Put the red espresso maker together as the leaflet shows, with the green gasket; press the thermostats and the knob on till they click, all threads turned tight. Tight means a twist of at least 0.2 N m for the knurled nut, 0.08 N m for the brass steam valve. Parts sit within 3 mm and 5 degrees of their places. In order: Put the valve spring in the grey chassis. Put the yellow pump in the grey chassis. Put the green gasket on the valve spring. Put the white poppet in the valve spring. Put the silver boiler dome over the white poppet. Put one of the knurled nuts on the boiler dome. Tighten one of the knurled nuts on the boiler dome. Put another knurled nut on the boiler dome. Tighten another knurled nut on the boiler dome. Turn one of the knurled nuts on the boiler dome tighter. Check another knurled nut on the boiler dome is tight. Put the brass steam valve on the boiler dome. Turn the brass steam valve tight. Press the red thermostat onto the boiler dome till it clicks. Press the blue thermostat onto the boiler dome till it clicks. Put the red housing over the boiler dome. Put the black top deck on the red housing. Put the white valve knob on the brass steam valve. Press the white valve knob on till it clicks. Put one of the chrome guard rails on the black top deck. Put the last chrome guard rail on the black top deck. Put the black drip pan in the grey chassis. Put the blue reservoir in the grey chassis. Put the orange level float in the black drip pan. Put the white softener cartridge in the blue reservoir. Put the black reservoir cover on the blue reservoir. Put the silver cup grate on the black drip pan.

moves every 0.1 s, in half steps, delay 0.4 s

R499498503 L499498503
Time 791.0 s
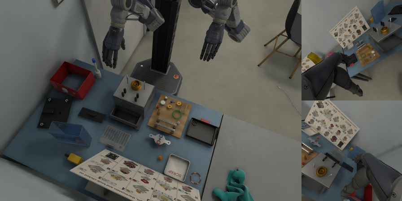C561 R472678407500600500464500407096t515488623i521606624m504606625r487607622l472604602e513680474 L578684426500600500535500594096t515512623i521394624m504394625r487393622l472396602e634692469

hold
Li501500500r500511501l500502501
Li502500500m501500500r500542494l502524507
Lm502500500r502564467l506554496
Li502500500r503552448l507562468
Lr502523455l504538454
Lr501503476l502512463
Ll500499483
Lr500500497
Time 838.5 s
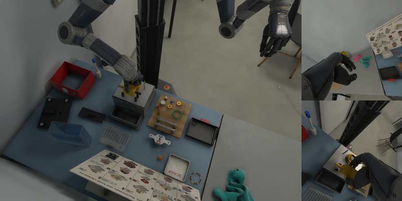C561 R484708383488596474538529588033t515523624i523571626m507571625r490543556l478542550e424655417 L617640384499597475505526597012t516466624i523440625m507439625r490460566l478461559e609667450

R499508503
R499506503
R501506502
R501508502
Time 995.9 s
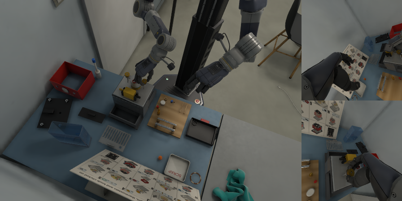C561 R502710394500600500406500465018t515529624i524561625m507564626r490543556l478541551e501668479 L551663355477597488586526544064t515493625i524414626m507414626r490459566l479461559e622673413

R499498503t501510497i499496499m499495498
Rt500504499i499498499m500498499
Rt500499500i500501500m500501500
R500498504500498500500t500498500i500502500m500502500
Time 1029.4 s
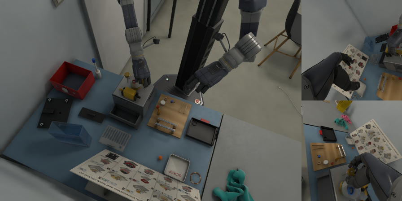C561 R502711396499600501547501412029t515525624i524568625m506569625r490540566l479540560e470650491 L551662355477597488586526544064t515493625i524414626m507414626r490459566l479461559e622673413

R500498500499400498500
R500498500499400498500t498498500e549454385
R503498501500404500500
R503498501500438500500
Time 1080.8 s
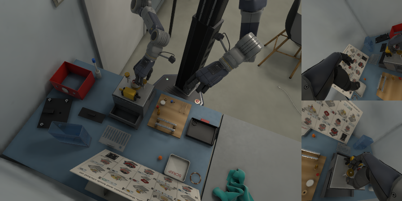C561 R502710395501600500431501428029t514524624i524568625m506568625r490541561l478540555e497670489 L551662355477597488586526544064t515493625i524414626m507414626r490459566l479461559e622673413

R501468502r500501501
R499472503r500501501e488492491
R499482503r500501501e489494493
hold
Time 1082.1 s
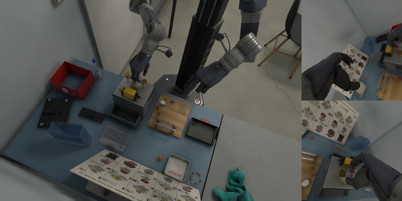C561 R494703399501600500431501428034t514522624i523570625m506571625r490540566l479539559e495670495 L551662355477596488586526544064t515493625i524414626m507414626r490459566l479461559e622673413

R491500505501428502500
R499498503500414500500e449472531
R499498503500410500500
R499498503500410500500
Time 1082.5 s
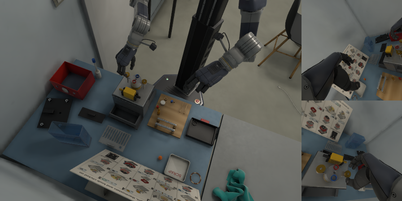C561 R480702406500600500436500423034t514522624i523571625m506571625r490540566l479539559e494671504 L551662355477597488586526544064t515493625i524414626m507414626r490459566l479461559e622673413

R499498503499410498500
R501498502499410498500
R503498501500410500500
R504498500500408500500
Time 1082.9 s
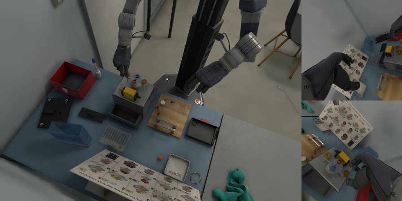C561 R479702406499600501504501400034t514522624i523571625m506571625r490540566l479539559e481663508 L551662355477597488586526544064t515493625i524414626m507414626r490459566l479461559e622673413

R502496499499408498500
R502496499499410498500
R503498501500410500500
R503498501500410500500e499446402
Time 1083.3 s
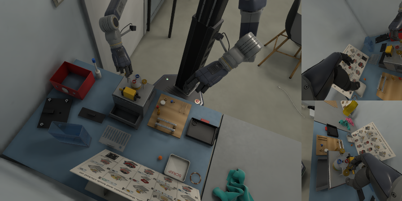C561 R479703406499600500560501420034t514522624i523571625m506571625r490540566l479539559e470653499 L551662355477597488586526544064t515493625i524414626m507414626r490459566l479461559e622673413

R503496501500416500500
R501496502500448500500
hold
R500500504
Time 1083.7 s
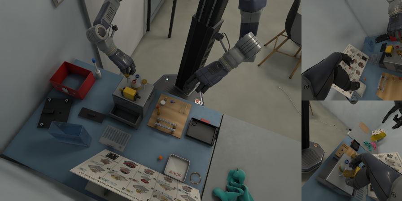C561 R479703406500600500598500478034t514522624i523571625m506571625r490540566l479539559e468642479 L551662355477597488586526544064t515493625i524414626m507414626r490459566l479461559e622673413

hold
hold
hold
hold
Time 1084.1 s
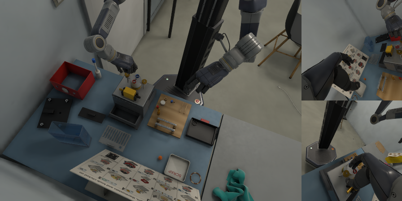C561 R479702406500600500600500509034t514522624i523571625m506571625r490540566l479539559e469639472 L551662355477597488586526544064t515493625i524414626m507414626r490459566l479461559e622673413

R504516502
R502532503
R502534503
R502526503
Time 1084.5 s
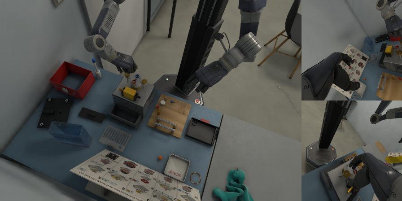C561 R479702406500600500600500509034t514522624i523571625m506571625r490540566l479539559e470639472 L551662355477597488586526544064t515493625i524414626m507414626r490459566l479461559e622673413

R502514503
hold
hold
R499498503t501504500i500497500m500496500
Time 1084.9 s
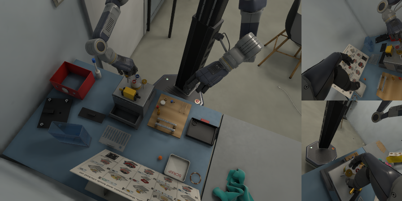C561 R479709406500600500600500509034t514522624i523571625m506571625r490540566l479539559e472641471 L551662355477597488586526544064t515493625i524414626m507414626r490459566l479461559e622673413

R498500504499500503500t501505500m500495500
hold
R502498503t500504500i500497500m500495500
R502498503500508500500t500503500m499500500
R502498503500520500500t500503501i500497501m500501500
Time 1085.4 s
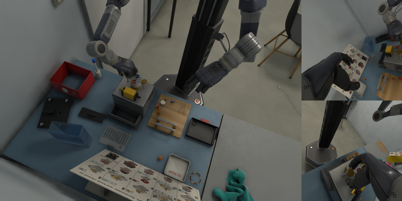C561 R479710406500600500600500509031t515524624i523569625m506570625r490540566l479539559e472641471 L551662355477597488586526544064t515493625i524414626m507414626r490459566l479461559e622673413

R500500504500552500500t500503501i500497501e486522556
R500500504497584499500t500504500i500496500
R503498505497596499500t500506500i500499500
R502498503497600499500t500504499i500497499m500498500e512548599
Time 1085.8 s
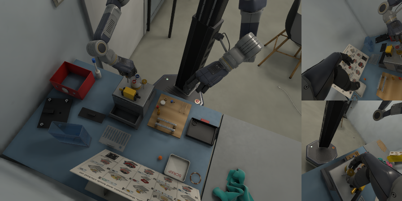C561 R479710406499600500600501502023t515528624i523566625m506567625r490540566l479539559e471642473 L551662355477597488586526544064t515493625i524414626m507414626r490459566l479461559e622673413

R502498499498600501500t501507498i499496499m500495499r500500499l500501499
R500500496500600500500t501510496i498494498m499492497r500500497l501500497
R501500497500598500500t501510497m499491497
R501500497498596501500m500493498r500500497l501500497
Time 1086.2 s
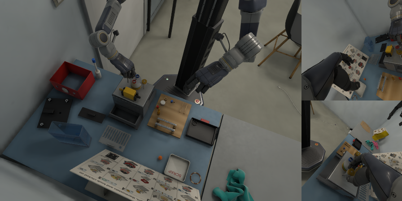C561 R480710407499600500578501437020t515532625i524563626m507569626r490540566l479539559e471652496 L551662356477596488586526544064t515493625i524414626m507414626r490459566l479461559e622673413

R499498498498598501500t502511497m500494498r500500497l500500497
R497498499498600501500i499497499m500495498
R497500499498600501500r500500497l500500498
R496498500500600500500r500501497l500501498
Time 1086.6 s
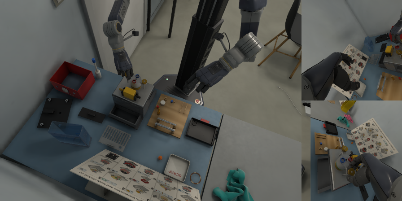C561 R480710406499600501524501403018t515532624i524562625m506567625r490540563l479539557e481663508 L551662355477597488586526544064t515493625i524414626m507414626r490459566l479461559e622673413

R496498500501602502500e525510447
R494500501501602502500
R494498501499602503500t504512497r500501498l500501499
R495498503499596503500
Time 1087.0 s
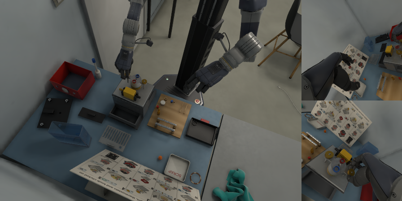C561 R481710405501600500443500418018t514531624i524562625m506567625r490540559l479539553e498673505 L551662355477597488586526544064t515493625i524414626m507414626r490459566l479461559e622673413

R496498505501562502500
R497496506503524501500r499501499l500501499
hold
R497498506500502500500
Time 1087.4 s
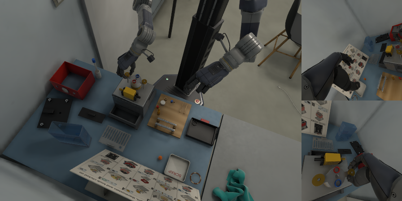C561 R480710405500600499402499480018t513531624i524561625m506567625r490541557l478541552e498671489 L551662355477597488586526544064t515493625i524414626m507414626r490459566l479461559e622673413

Rt506512496r500501499e490496499
hold
hold
Rt504510497m500495498
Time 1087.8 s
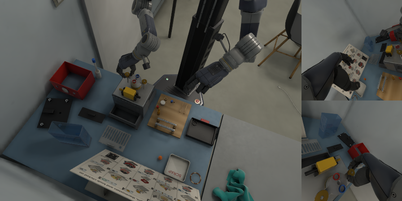C561 R480710405499600500401499490018t513531625i524562625m506567625r490542556l478542551e498670486 L551662355477597488586526544064t515493625i524414626m507414626r490459566l479461559e622673413

Rt501504500i500499500m500498500
R498500505500498500500t499500500i500501500m500501500
Rt500499500i500502500m500503500
R500500504502492499500t500498500i500503500m500504500
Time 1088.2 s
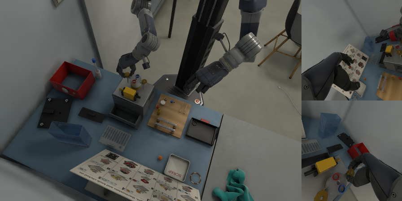C561 R480710405499600499400499490019t515531624i524562625m506566625r490543556l478542551e497669486 L551662355477597488586526544064t515493625i524414626m507414626r490459566l479461559e622673413

R499500503502480499500t500497500i500504500m500504500
R499500503500448500500i500503500m500500501
R503500505500416500500m500498500
R504500507500402500500m500498500e509514580
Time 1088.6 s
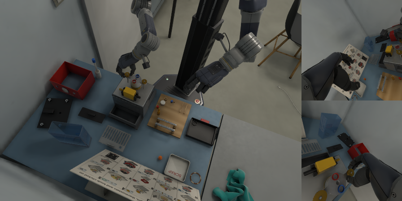C561 R480710405499600500401499487024t514528625i524564625m506569625r490543556l478542551e497670487 L551662355477597488586526544064t515493625i524414626m507414626r490459566l479461559e622673413

R503498505500400500500t500498500r500498502l500499502e495502567
R500498504500400500500i500501500r500499503l500499503
R499498503499400498500t501499499r500498507l501498506
R499500503499400498500e419456523
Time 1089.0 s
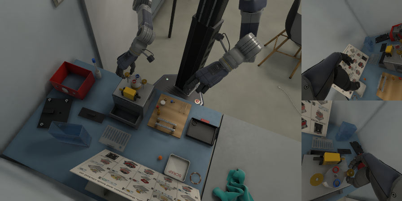C561 R480710406499600501429500430027t514526625i524567625m506569625r490543556l478542551e498673500 L551662355477596488586526544064t515493625i524414626m507414626r490459566l479461559e622673413

R500500504500400500500t501500500i500501500r500499503l500500503
R497498506502402499500r500500502l500500502
R498498504501402497500r500500502l500500502
R502498503501400497500l501499502
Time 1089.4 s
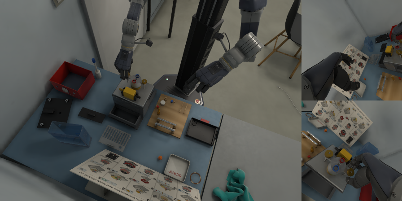C561 R480710406499600500498500400029t515525624i524568625m506569625r490540562l479540557e488668509 L551662355477597488586526544064t515493625i524414626m507414626r490459566l479461559e622673413

R507498505501398497500i501496500r500500502
R513498506502396496500i501493499
R517498513505396497500i503492499
R517498518506394499500i504491499
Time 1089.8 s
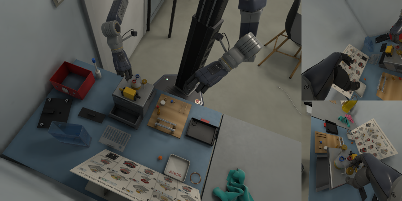C561 R477710405497600499566501425032t515524625i521574626m506569625r490540564l479539559e472655502 L551663355477597488586526544064t515493625i524414626m507414626r490459566l479461559e622673413

R514498520506402499500
R503496505502440499500i503497500
R499496498
Ri501499500
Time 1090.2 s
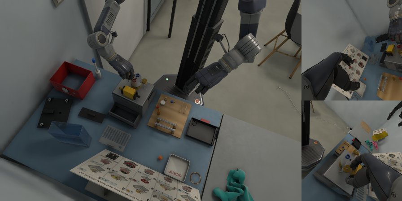C561 R479710406499600499600501492029t515524625i523568625m506568625r490540565l479539559e469645480 L552662355477596488586526544064t515493625i524414626m507414626r490459566l479461559e622673414

hold
Rt500505500i499497500m500496500r500500501
Rt500506500i498498500m500495500
Rt500506500m500495500
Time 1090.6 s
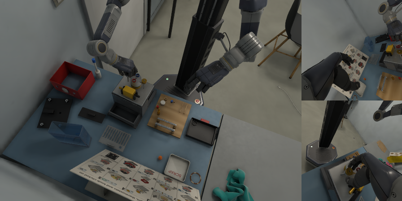C561 R479710406500600500600500510029t515524625i526568626m506568625r490540565l479539559e472641471 L551663355477597488586526544064t515493625i524414626m507414626r490459566l479461559e622673413

Rt500505500m500495500
R499500503500502500500t500505500m500495500
R499500503500508500500t500501500i499497500m500499500e494496506
R502500503500520500500t500504499i499494499m500499499r500500499
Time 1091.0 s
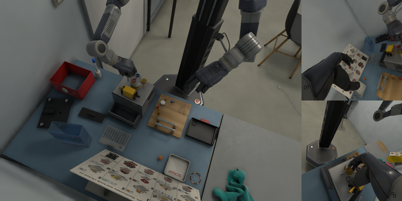C561 R479710406499600500600501509022t515530625i524568626m506564625r490540566l479539559e472641471 L551662355477596488586526544064t515493625i524414626m507414626r490459566l479461559e622673413

R500500504500552500500t500509497i499492498m500497498r500500497l500500498
R500500504498582501500t501512496i499492498m500495498
R503500505497596499500t502510497m500497499r500500497l501500497e496548606
R503500505497600499500t504508498i499494498r500500497
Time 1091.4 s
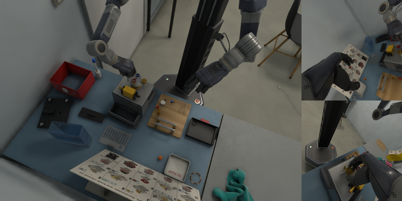C561 R479710406499600500600501502019t515531625i524568626m506562626r490540566l479539559e470641473 L551663355477597488586526544064t515493625i524414626m507414626r490459566l479461559e622673413

R506500506500600500500t506508497i499494498r500500497l501501497
R509500504500600500500t509509497i499494498r500500497
R511500503499596498500t510508498m500499499r500500497l500500498
R515500503499594498500t507508498i499495499m500498499l500500498
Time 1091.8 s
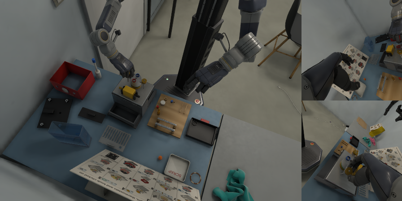C561 R479710406499600500572501430013t510534623i524565625m506559624r490540562l479539556e470651495 L551662355477597488586526544064t515493625i524414626m507414626r490459566l479461559e622673413

R517498502499594498500r500501497l500500498
R518498499498594501500l500501498
R517498497500596500500i500497499
R520498495500598500500m500499500r499501499l500501499e561532458
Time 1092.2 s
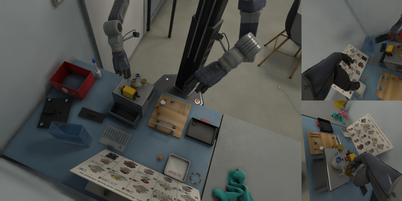C561 R478710406499600500514500401009t508536622i523562624m506558623r490540559l479540553e479662509 L551662355477597488586526544064t515493625i524414626m507414626r490459566l479461559e622673413

R519500494500600500500t510504500i500498500l500501499e533514445
R517502493500600500500r500501499e510500428
R515504494502598499500r500502499e495488413
R516504491500596500500t511501502i500499500m500498500e491480404
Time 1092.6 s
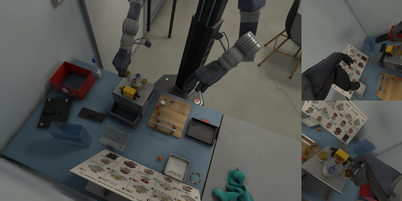C561 R478710406500600499443499418001t505542620i523559624m506557623r490541557l479541551e495672506 L551662356477597488586526544064t515493625i524414626m507414626r490459566l479461559e622673413

R517502490501560502500t511500502i500499500
Rt512499502i500498500m499496499
R515504489503502501500t512499502i500498500
Rm499495498
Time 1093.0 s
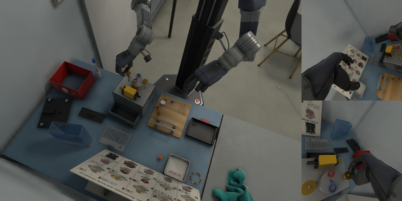C561 R478710407500600499402500480000t504547619i523558624m507557624r490543556l478541551e496670490 L551662356477597487586526544064t515493625i524414626m507414626r490459566l479461559e622673413

hold
R503500498500500500500t512499502i500499499m500494498
hold
Ri500499500
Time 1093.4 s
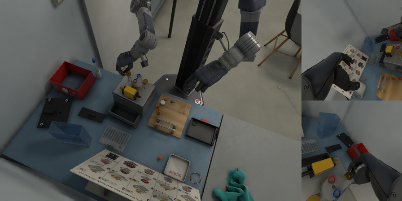C561 R478709407499600500401499489000t503549619i523555624m506558624r490543556l478541551e496669487 L551662356477597487586526544064t515493625i524414626m507414626r490459566l479461559e622673413

Rt512498502
Rm500495499
hold
hold
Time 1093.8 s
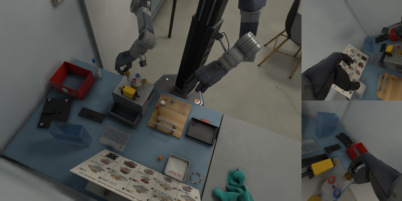C561 R477709407499600499400499491000t504549619i523555623m506558625r490543556l478541551e496670488 L551662355477597488586526544064t515493625i524414626m507414626r490459566l479461559e622673413

R514500497i500499500
R512500500m499494498
R512500500
Rt510499501
Rm500494497
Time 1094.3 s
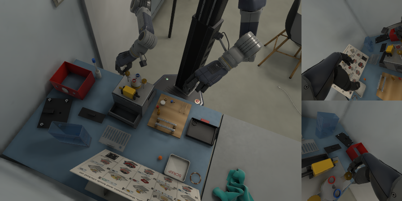C561 R477709408499600499400499490000t505549619i523554624m507558626r490543556l478541551e496670488 L551662355477597488586526544064t515493625i524414626m507414626r490459566l479461559e622673413

Rt509500502m500493497
hold
R513500502
R511500507
Rt508500501i499498499m499492496
R509502504
